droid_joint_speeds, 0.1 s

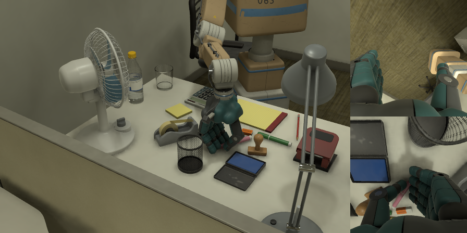R joints 52 27 46 25 -97 133, 671 -388 27, 1 1 -100, -73 -68 -2, 5, tips 0 -19 180, 43 12 183, 14 12 183, -14 12 183, -43 12 183. L joints -58 146 41 -10 81 -132, 472 701 325, 0 0 -100, 0 -100 0, 156, tips 0 97 180, 43 -93 183, 14 -93 183, -14 -93 183, -43 -93 183. Torso joints 451. Camera 1710 -717 815, -84 14 -53, 18 98 -3

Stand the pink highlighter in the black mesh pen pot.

[0.00, 0.03, 0.12, 0.02, -0.12, 0.03, 1.00, 0.000, 0.000, 0.000, 0.000, 0.000, 0.000, 0.000, 0.000, 0.000, 0.000, 0.000, 0.000, 0.000, 0.000, 0.000, 0.01, 0.00, 0.00, 0.00, 0.00, 0.00, 0.00, 0.000, 0.000, 0.000, 0.000, 0.000, 0.000, 0.000, 0.000, 0.000, 0.000, 0.000, 0.000, 0.000, 0.000, 0.000, 0.000]
